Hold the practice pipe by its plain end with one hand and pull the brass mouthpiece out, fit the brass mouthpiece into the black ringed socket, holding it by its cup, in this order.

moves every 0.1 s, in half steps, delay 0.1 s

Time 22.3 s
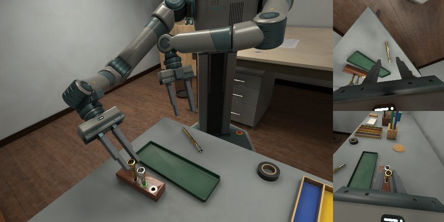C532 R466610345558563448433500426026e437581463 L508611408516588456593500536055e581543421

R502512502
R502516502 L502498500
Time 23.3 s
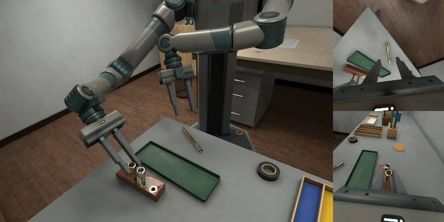C532 R466614345558562447433500426026e438582464 L509610408516588456593501536055e581543421

hold
hold
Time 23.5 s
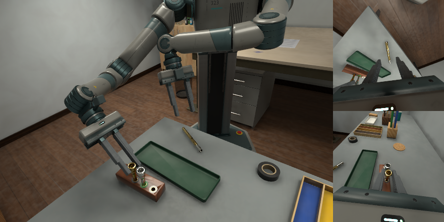C532 R466614344558562448433500426026e438582464 L508611407517588456593500536055e581543421

hold
R502492504
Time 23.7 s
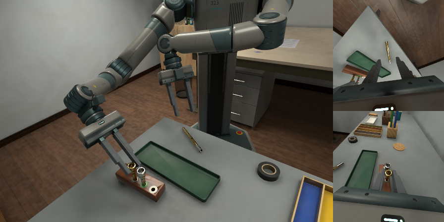C532 R466613344558563448433501426026e438582464 L508611407516588456593500536055e581543421

R502494504500500500500 L502498502
hold
hold
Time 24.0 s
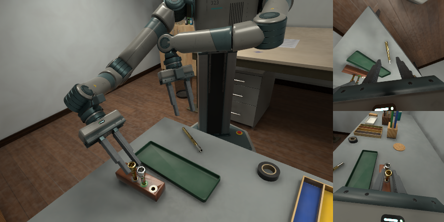C532 R466613345558563448433500426026e438582464 L509610408516588456593501536055e581543421

hold
R502500502
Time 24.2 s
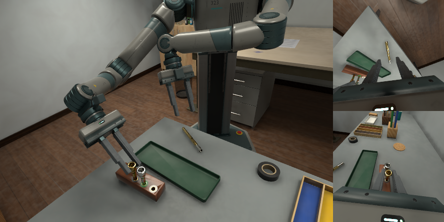C532 R466613345558563448433501426026e438582464 L508611407516588456593500536055e581543421

R502504502
R502508502
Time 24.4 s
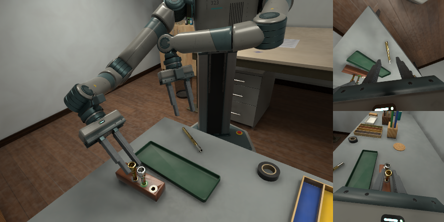C532 R466613345558563448433500426026e438582464 L508611408516588456593500536055e581543421

R502508504
R504510504
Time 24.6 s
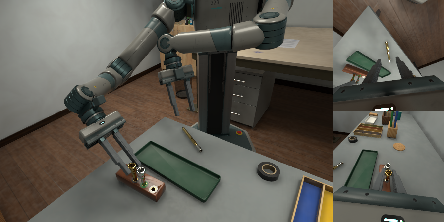C532 R466614345558562448433500426026e438582464 L508611408516588456593500536055e581543421

R504512502
R502512502
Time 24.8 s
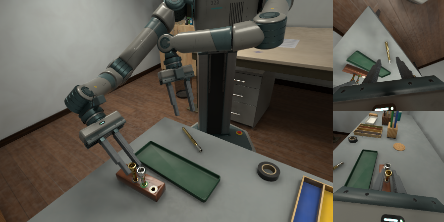C532 R466614345558562447433500426026e438582464 L509610408516588456593501536055e581543421

R502512502502498502500
hold
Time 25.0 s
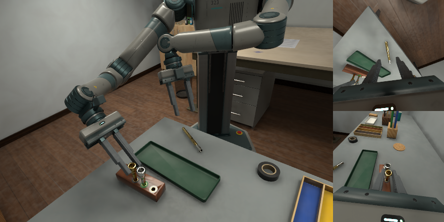C532 R466614345558562447433500426026e438582464 L509610408516588456593501536055e581543421

hold
hold
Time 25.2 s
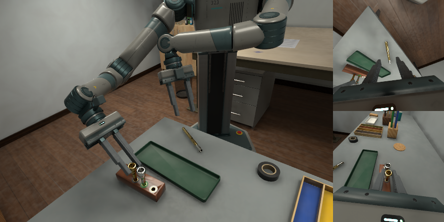C532 R466614345559562448434500425026e439582464 L509611408516588456593501536055e581543421

R502514502
R502518502
R502522502
R502526502
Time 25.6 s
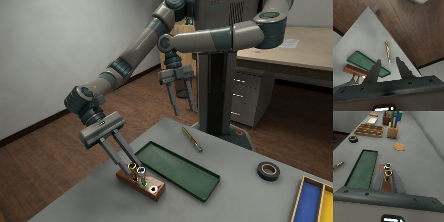C532 R466614345559562448434500425026e439582463 L509610408516588456593501536055e581543421

R502530502
R502532502
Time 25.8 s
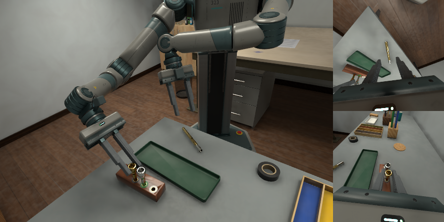C532 R466614345559562448434500425026e439583464 L509610408516588456593501536055e581543421

R502532502
hold
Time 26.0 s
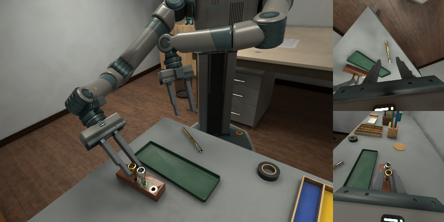C532 R466615345559561447434500425026e439583464 L509610408516588456593501536055e581543421

hold
hold
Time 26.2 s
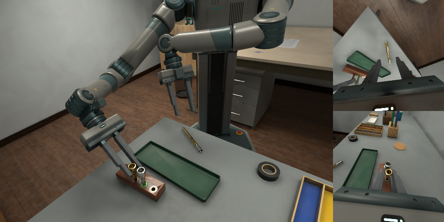C532 R466616345559562448434500425026e439583463 L509610408516588456593501536055e581543421

hold
R502498500500500500500
hold
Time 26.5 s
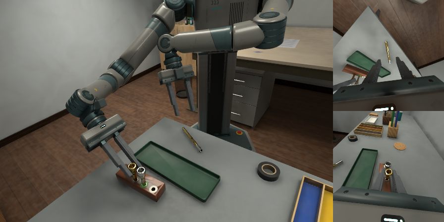C532 R466616345559561447434500425026e439583464 L509610408516588456593501536055e581543421

hold
hold
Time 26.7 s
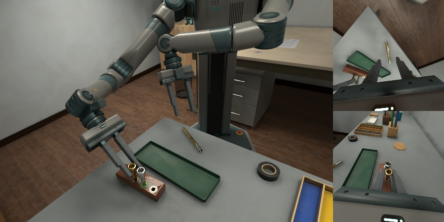C532 R466616344559561448434500425026e439583464 L508611407516588456593500536055e581543421

hold
hold
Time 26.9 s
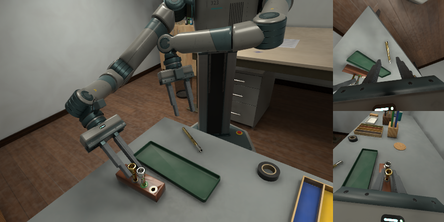C532 R466616344559561448434500425026e439583464 L508611407516588456593500536055e581543421

R502496502500500500500
hold
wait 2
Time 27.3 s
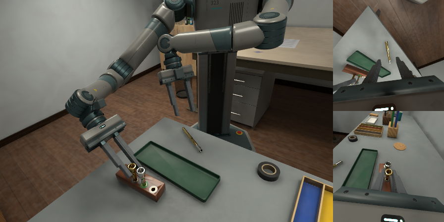C532 R466616344559561448434500425026e439583464 L508611407516588456593500536055e581543421

R502496502500500500511
hold
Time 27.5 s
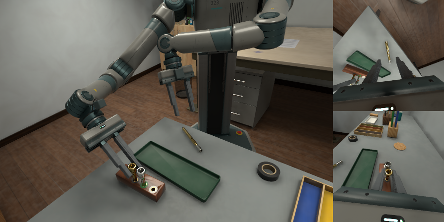C532 R466616344559561448434500425027e439583464 L508611407516588456593500536055e581543421

hold
hold
R502500504
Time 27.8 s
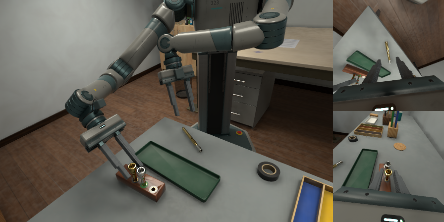C532 R466616344559561448434500425037e439583464 L509611407516588456593500536055e581543421

R502504506502500502500
R500502506502502504500
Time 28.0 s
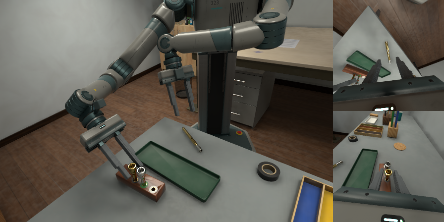C532 R466616344559561448434500425037e439583464 L509611407516588456593500536055e581543421

R498486506
R494464508
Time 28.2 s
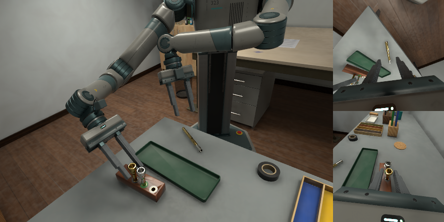C532 R466617345558562448433500425037e439583464 L508611407516588456593500536055e581543421

R488442514
R482428520
